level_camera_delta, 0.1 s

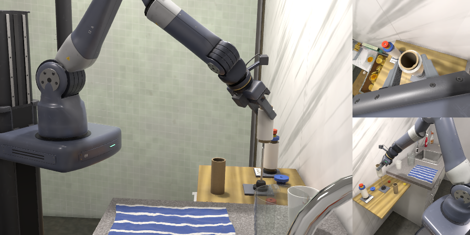R 255 240 1176, 61 71 36, 51 0 -86, 44. Base. Camera 476, 0 21 98, 100 -1 0

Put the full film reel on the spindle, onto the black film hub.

R499538500500500500485 B500500500
